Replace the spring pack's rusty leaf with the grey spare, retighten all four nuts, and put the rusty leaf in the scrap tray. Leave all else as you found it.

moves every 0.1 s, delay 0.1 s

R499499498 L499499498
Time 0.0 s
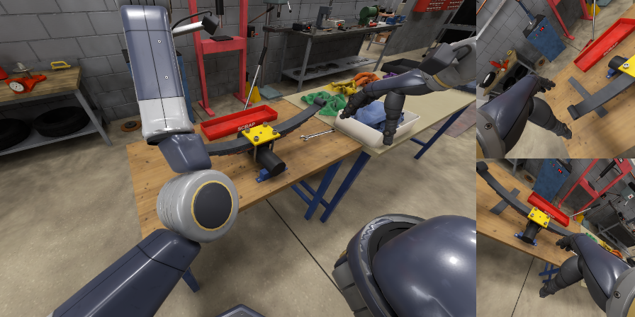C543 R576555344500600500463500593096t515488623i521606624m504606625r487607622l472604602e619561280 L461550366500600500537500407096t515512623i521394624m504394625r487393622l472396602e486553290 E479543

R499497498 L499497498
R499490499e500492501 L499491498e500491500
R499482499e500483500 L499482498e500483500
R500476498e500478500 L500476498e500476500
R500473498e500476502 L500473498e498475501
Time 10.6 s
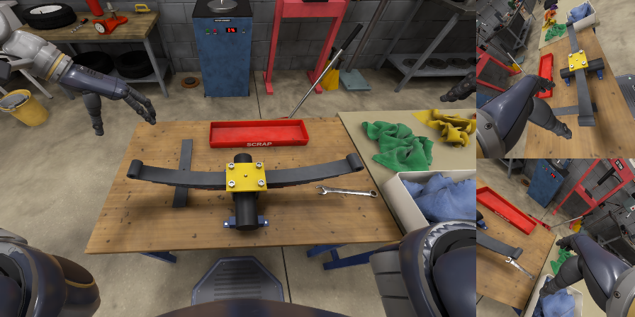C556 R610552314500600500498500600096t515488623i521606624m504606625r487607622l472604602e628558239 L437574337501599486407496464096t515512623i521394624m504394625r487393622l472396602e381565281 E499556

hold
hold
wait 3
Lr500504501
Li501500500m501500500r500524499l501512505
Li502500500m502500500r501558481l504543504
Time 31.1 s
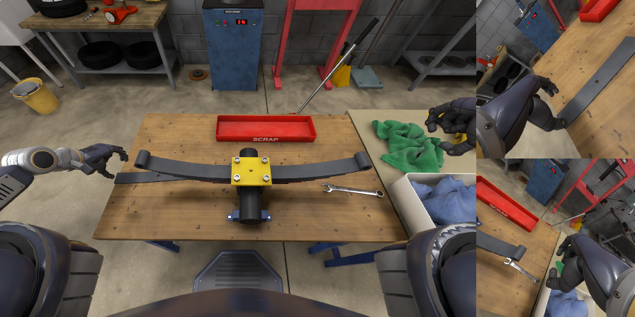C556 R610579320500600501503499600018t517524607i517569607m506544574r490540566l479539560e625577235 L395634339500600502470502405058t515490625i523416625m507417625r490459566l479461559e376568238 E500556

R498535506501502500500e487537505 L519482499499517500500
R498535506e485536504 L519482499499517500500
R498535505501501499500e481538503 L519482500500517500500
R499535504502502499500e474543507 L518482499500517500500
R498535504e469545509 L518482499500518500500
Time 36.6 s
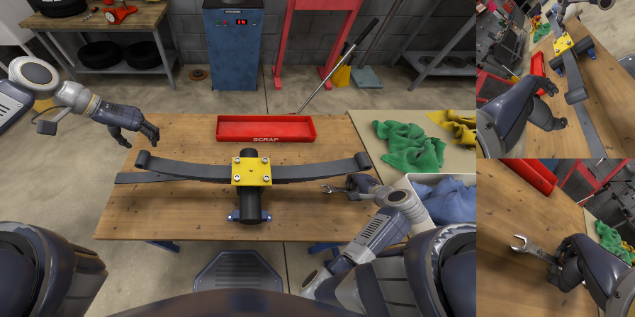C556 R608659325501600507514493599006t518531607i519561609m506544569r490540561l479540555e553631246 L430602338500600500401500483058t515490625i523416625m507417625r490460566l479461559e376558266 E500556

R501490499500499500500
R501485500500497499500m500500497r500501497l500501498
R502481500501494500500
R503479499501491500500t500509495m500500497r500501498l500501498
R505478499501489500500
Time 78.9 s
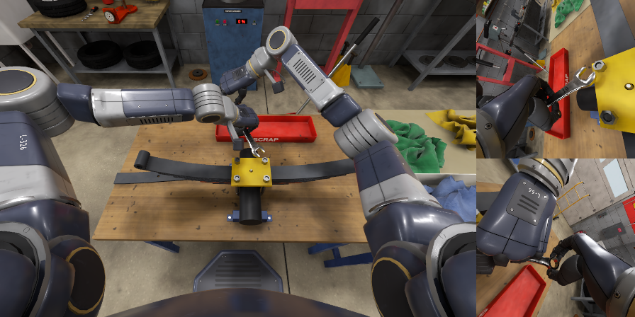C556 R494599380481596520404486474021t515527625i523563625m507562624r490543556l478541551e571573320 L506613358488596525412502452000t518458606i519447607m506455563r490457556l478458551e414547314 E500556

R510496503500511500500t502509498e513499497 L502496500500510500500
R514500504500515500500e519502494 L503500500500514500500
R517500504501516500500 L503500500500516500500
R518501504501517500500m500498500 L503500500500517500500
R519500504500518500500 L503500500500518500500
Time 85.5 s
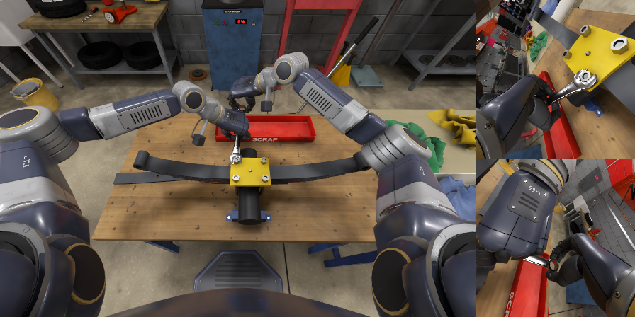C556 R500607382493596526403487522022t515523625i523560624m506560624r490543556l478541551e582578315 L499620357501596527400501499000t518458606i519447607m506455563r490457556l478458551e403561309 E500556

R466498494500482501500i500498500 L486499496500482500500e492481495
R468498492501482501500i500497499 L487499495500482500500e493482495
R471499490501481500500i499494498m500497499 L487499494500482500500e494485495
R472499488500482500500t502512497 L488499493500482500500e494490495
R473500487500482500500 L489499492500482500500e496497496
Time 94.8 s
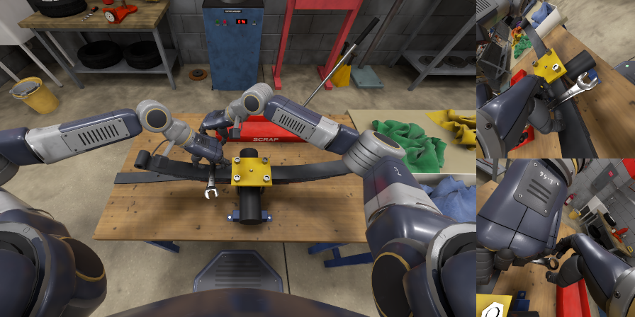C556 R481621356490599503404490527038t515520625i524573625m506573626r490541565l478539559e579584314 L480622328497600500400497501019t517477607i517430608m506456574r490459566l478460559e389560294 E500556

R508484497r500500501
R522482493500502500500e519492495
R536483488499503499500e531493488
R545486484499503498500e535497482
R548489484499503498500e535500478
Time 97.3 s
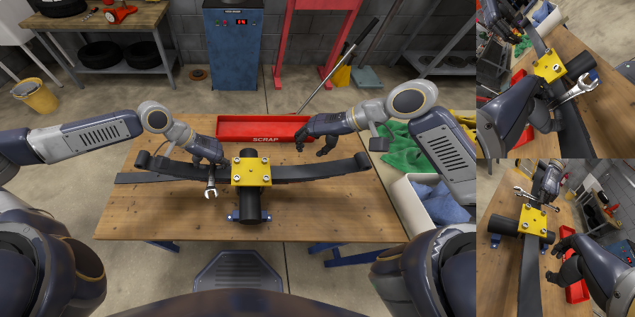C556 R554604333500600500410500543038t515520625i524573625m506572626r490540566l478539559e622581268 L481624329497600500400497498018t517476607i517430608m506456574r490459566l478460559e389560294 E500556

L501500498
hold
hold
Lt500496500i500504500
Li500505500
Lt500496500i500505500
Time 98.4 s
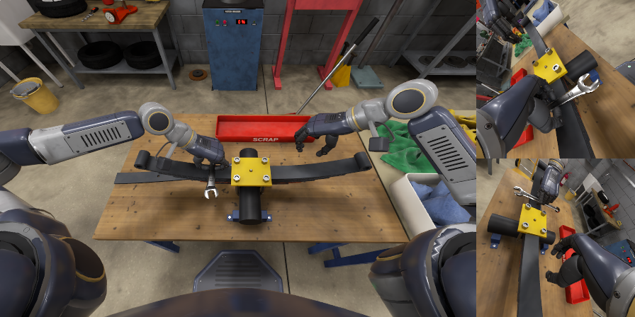C556 R554604333500600500410500543038t515520625i524573625m506572626r490540566l478539559e622581268 L481624328497600500400497498007t518470607i518440608m506456574r490459566l478460559e389560294 E500556

Lt500500499i500501499
Lt500498498i501504497m500500499r500500499
Lt500495497i501508496m500500497r500500497l501500498
Lt501492496i502509495
Lm500500497r500500497l501499497
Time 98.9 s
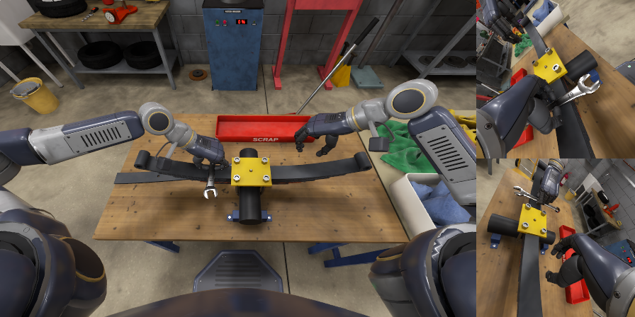C556 R554604333500600500410500543038t515520625i524573625m506572626r490540566l478539559e622581268 L481624328497600500400497498006t518469607i518439608m506456572r490459564l479460558e389560294 E500556

Lt501492496i502511495m500500497r500500497
Lt500492496m500500497l501499498
L500497499m500500497r500500497l500500498
L499493500501499500500
L498488503501498500500m500500497r500499497l500500498
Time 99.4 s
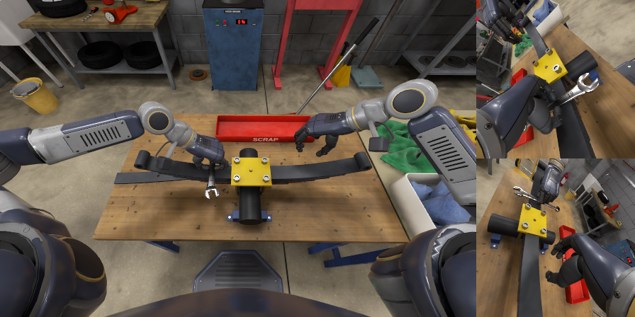C556 R554604333500600500410500543038t515520625i524573625m506572626r490540566l478539559e622581268 L481622329497600500400497498006t519469607i518440609m506456568r490459560l479460554e389560294 E500556

L496485507500497500500
L492484514500494499500m500500497r500499497l500499498
L489485521500491499500e497492497
L486489527500489499500m500499498r500499498l500499498e498493498
L483493532500487499500e499497499
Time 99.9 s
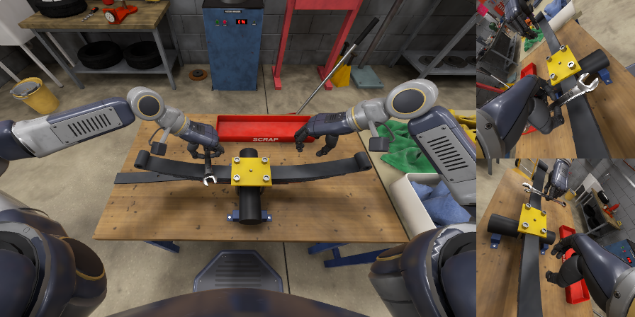C556 R554604333500600500410500543038t515520625i524573625m506572626r490540566l478539559e622581268 L476615338498600500401498484006t519469607i518440609m506456564r490458556l478458552e388556293 E500556

L480496537500484499500e499499499
L477499540501483499500e499500500
L475504541501482499500e501504501
L475510540501482499500e503506504
L474516539502482499500e504508505
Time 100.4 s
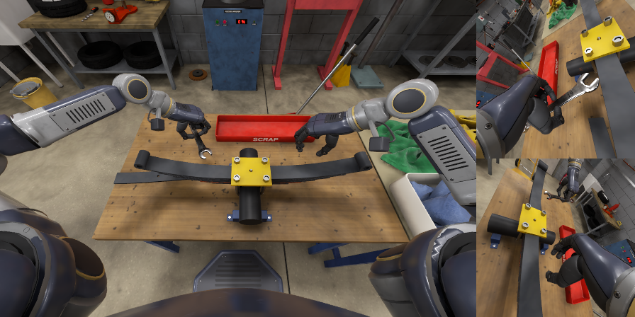C556 R554603333500600500410500543038t515520625i524573625m506572626r490540566l478539559e622581268 L464616361501600500412501453007t519469607i518440609m506455563r490458556l478458551e388557293 E500556

L473520538502482499500e505511506
L473523536501483498500e506513507
L473526535501483499500
L474528534502483499500
L474529533502484499500
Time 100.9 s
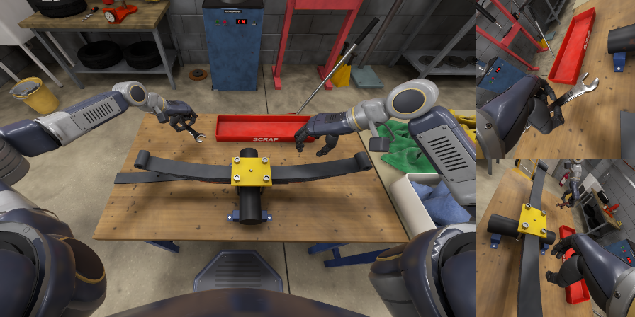C556 R554604333500600500410500543038t515520625i524573625m506572626r490540566l478539559e622581268 L449631382503600502432504427007t519469607i518440609m506455563r490458556l478458551e391565296 E500556

L475530532502484500500
L476530530502485500500e515515512
L478528527502486500500
L481526524502488500500
L486525518502491500500
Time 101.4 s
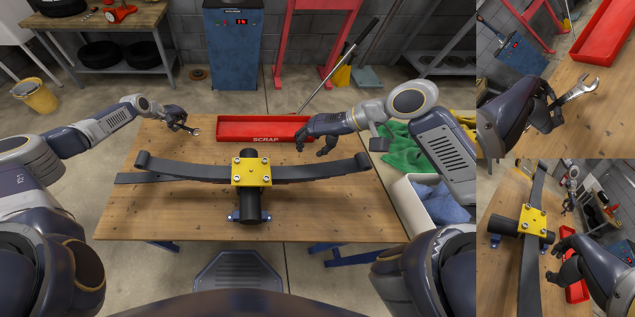C556 R554604333500600500410500543038t515520625i524573625m506572626r490540566l478539559e622581267 L436647398503600505454506411007t519469607i518440609m506455563r490458556l478458551e399575302 E500556

L489524513501493500500
L493521508501495500500
L497518504501497500500
L498513501
L500508500
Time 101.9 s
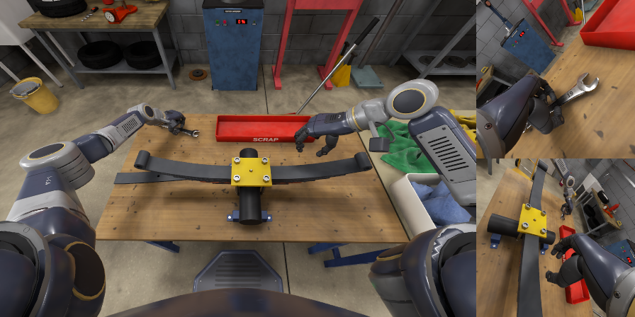C556 R554604333500600500410500543038t515520625i524573625m506572626r490540566l478539559e622581267 L432659403503600506462507408007t519469607i518440609m506455563r490458556l478458551e406583304 E500556

L500503499
hold
hold
L500502498t499494497i502508496m500500499r500499500
L500501498t500498499i501503499m500500499r500499500
Lt500501500i500499500m500500501r500501500
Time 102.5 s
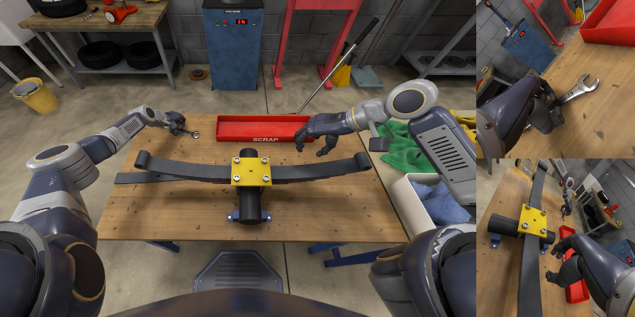C556 R554604333500600500410500543038t515520625i524573625m506572626r490540566l478539559e622581268 L432660403503600507462507408007t519469607i519440609m506455563r490457556l478458551e406584305 E500556

Lt500503500i499498500m500500501r500501500
Lt500505502i499496500
Lt500505501i499495500
Lt498510500i498487499m500501504r500500503l500502504
Lt498507498m500500506r500501503l500501503
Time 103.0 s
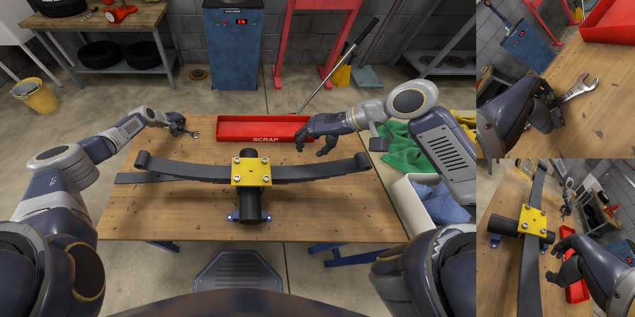C556 R554604333500600500410500543038t515520625i524573625m506572626r490540566l478539559e622581267 L432660403503600506462507408014t519474608i517435609m506455564r490458556l478458551e407584304 E500556

Li499492499m500500506r500501507l501502506
Li500498499m500500506l501500503
Lm500501505l500500503
Lr500500502l500500502
Lr500500502
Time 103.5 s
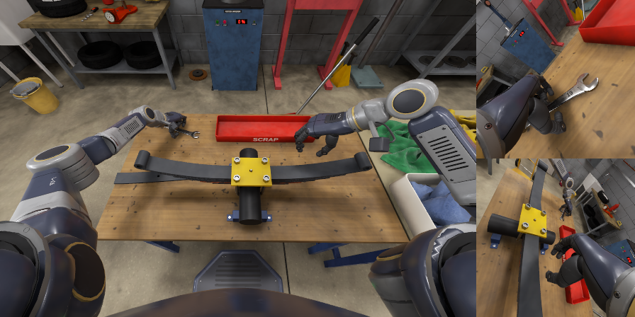C556 R554604333500600500410500543038t515520625i524573625m506572626r490540566l478539559e622581267 L432660403503600506462507408024t517480606i516425607m506456573r490459563l478460557e407584304 E500556

hold
L500498499r500500502l500500501
L500493499
L500487499e496489502
L500481499
L500477498l501501501
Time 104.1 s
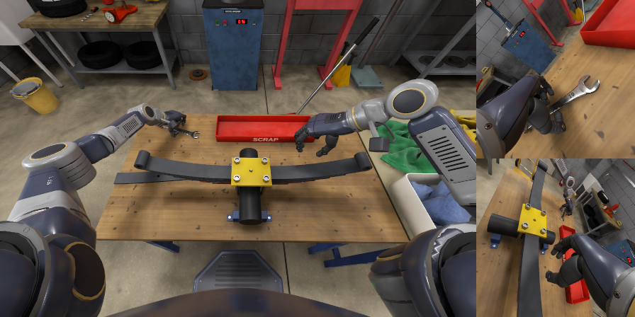C556 R554604333500600500410500543038t515520625i524573625m506572626r490540566l478539559e622581267 L432656403503600506462507408024t517480606i516425607m506457574r490459566l478460559e404580305 E500556

L500480498
L500486499
L500493499
hold
hold
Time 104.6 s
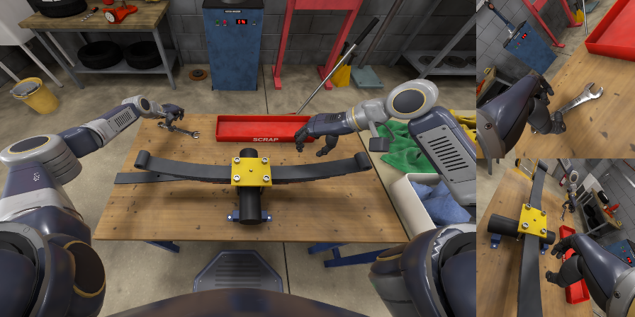C556 R554604333500600500410500543038t515520625i524573625m506572626r490540566l478539559e622581267 L432649403503600506462507408024t517480606i516425607m506457574r490459566l479461560e402576304 E500556

hold
Rt500499500i500502501m500500499
Rt500493501i499510502m500491495
Rt500481501i496521501m499475477
Rt500473500i494526499m500474462
Rt500474498i493522497m500482458
Rt500484497i495513497m501494474
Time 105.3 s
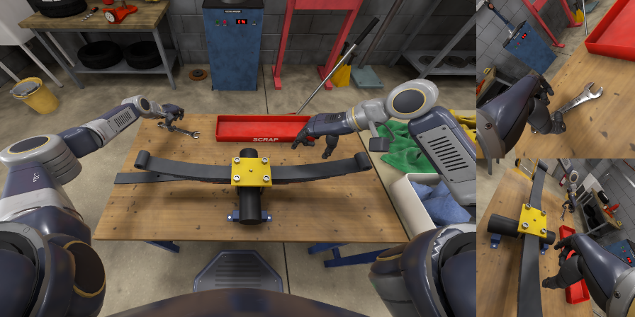C556 R554604333500600500410500543063t515495625i518601626m505545588r490540566l478539559e622581267 L432649403503600506462507408024t517480606i516425607m506457574r490459566l479461560e402576304 E500556

Ri497505498m501499488
Rm500500495
Rm500500497
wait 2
Lt500502504i499497506
Lt502510513i498487514
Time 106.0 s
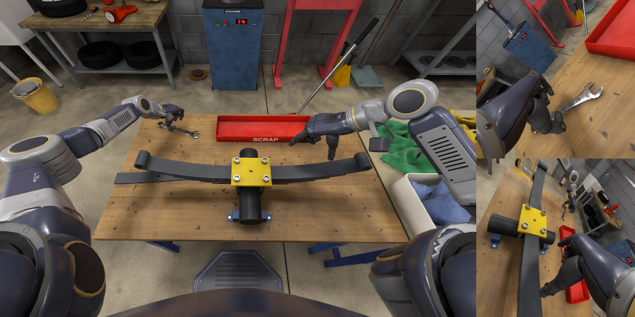C556 R554604333500600500410500543072t515488623i515606624m506543575r490540566l478539559e622581267 L432649403503600506462507408025t517481607i516425609m506457574r490459566l479461560e402576304 E500556

Lt501520517i498476516
Lt498527512i500474509
Lt498521505
Lt499513500
Lt499505499
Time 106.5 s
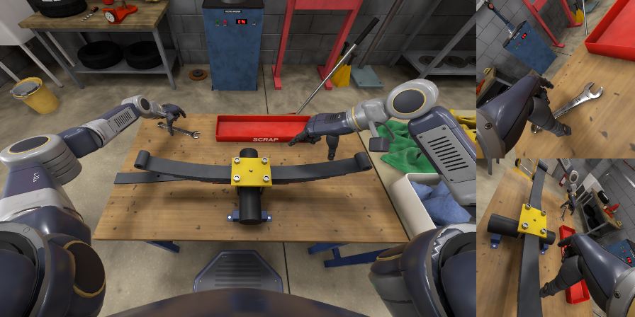C556 R554604333500600500410500543072t515488623i515606624m506543575r490540566l478539559e622581267 L432649403503600506462507408070t516511623i515395624m506457574r490459566l479461560e402576304 E500556

hold
hold
R496500498t500504501i500495501 L510489486500503500500t500496501i500504501
R492501498t500515502i500485502 L520480473499507501500t500485502i500516502
R491501497t500516501i500483501 L524475465499509501500t500483502i500518502e480475488
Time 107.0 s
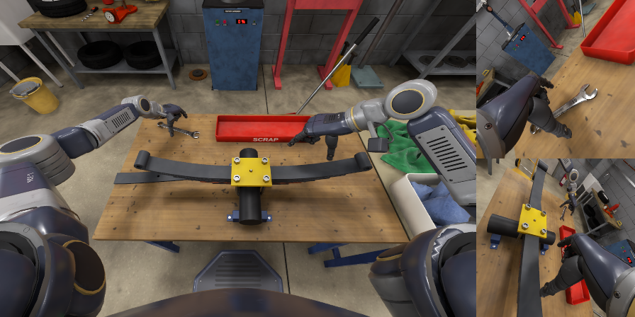C556 R553604333500600500410500543064t515493624i515599625m506543575r490540566l478539559e622582268 L436645397502600506457506410064t515507624i515400625m506457574r490459566l479461560e397572301 E500556

R492501497t500513500i500486500 L526474462499510500500i500515501e482473488
R492501498t500510500i500488500 L527474461499510500500t500490500i500511500
R491502498t500506500i500494500 L528473461499510500500t500490500i500504500
R491502498t500507500i500494500 L528474461499510500500i500504500
R490501498 L528474461499511500500t500498500i500503500e492480492
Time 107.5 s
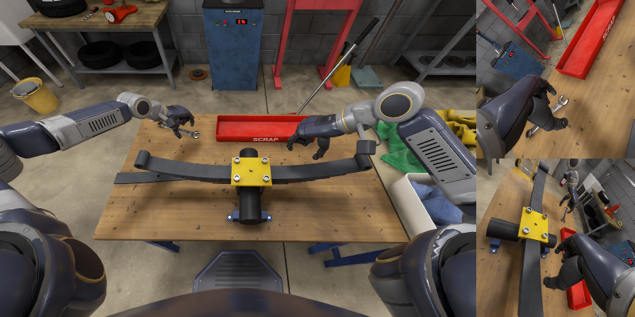C556 R548605332500600500410500543038t515510624i515582625m506543575r490540566l478539559e621582271 L451631377502600504441505420036t515488625i515417626m506457574r490459566l479461560e389558294 E500556

R489501497t500504500 L527474461498511500500t500499500e496479494
R489502497t499500500i500498500 L527475460498510500500t500499500
R489503497t500504500i500494500m500500498r500500499l500500499 L528476459499510500500t500497499i500504499r500500499l500500499
R489502497t501500500i500499500m500500499r499500500l500500501 L527477459499510501500t500499500i500501500r500501500l500499500e499481495
R490502498t501506500i500496500r500500499l501500500 L526480458499510501500t500497499i500504499e500482496
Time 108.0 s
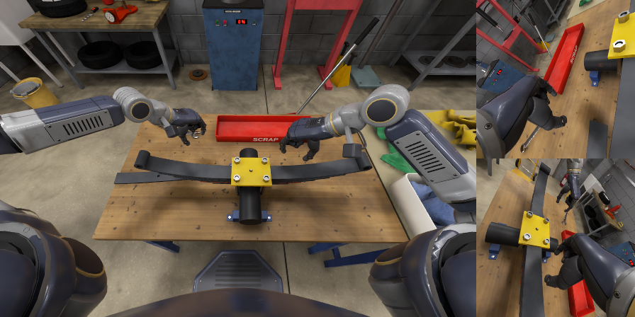C556 R542606331500600500410500543031t515514624i515576625m506543573r490540566l478539559e620582274 L466617355502600502426503433031t515485625i515422625m506457574r490460566l479461559e386546290 E500556

R491503498t501500500i500503500m500500501r500500501 L526482457499511500500t499500500i500498500e500485496
R492504498t499500500 L526485455499511500500e499496497
R494504498 L525489453499510501500t500501500l500501500e497504498
R495505498 L524491453499510501500e501501502
R495505498t500499500 L523494454499510500500e502503504
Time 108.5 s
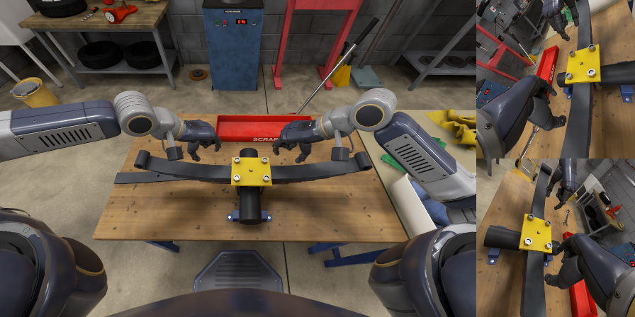C556 R538609331500600500410500543032t515515624i515579625m506543574r490540567l479540559e619584276 L480610330500600501414501449032t515485624i515420625m506457574r490460566l479461560e386543288 E500556

R495505498 L520500458499509500500e501512506
R495504498 L516505465499507500500e505513509
R496502499 L510504479500504500500
L504501492
R500500499 L501500498
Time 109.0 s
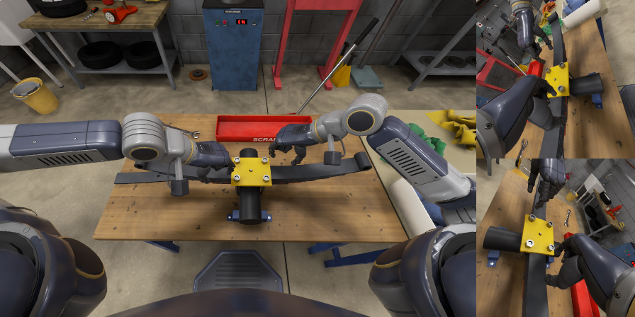C556 R536611331500600500410500543032t515514624i515579625m506543574r490540567l479540559e618585276 L487611315500600500409500458032t515485624i515420625m506457574r490460566l479461560e387546291 E500556

hold
hold
hold
R499505498 L500505500
R499511498 L500511500
R499513498 L500513500
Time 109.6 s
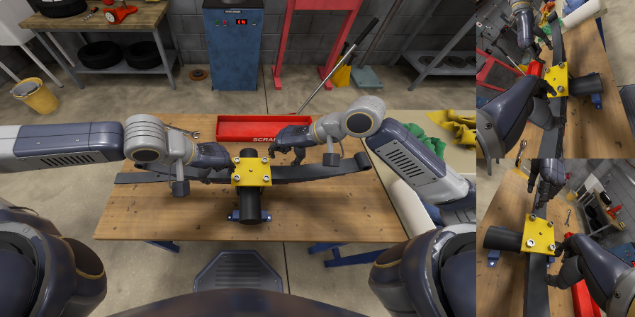C556 R536613330500600500410500543032t515514624i515579625m506543574r490540567l479540559e617586275 L488613315500600500409500458032t515485624i515420625m506457574r490460566l479461560e388548292 E500556

R500511499e500503497 L501512499
R500508499 L500508498
R500504500 L500504498
R495501503500500500500 L505501494
R490500506 L509500490
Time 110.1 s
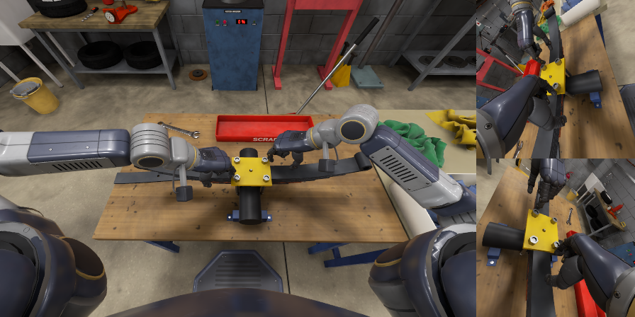C556 R535617331500600500410500543032t515514624i515579625m506543574r490540567l479540559e617587275 L489617315500600500409500458032t515485624i515421625m506457574r490460566l479461560e388551293 E500556

R489500506 L510500491
R488500504i499506501 L511500493e511501512
R487500500i499510501 L512500497i500494501e510499513
R486500495i500513501 L511500502i500491501
R488500488i501510500 L508500510i499489501
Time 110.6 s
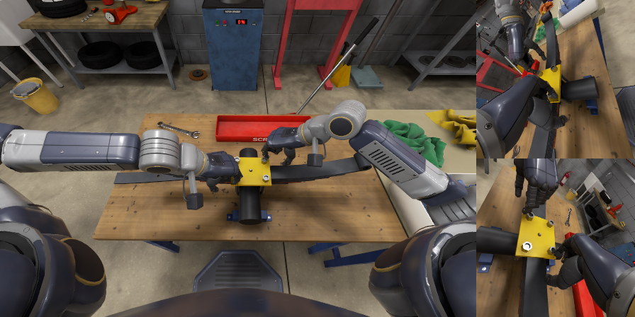C556 R529617334500600501410500544033t515514624i513581625m506543574r490540567l479540559e614587281 L494617312500600500409500459028t515485624i516427625m506457574r490460566l479461560e393552299 E500556

R493500482i502504500 L504500517i498488501
R505500482i502499500 L494500517i498490500
R514500488i501495501 L485500513
R517500500i500493500 L482499500i498502500
R515500510i499489500 L486499488500500500500i499504500
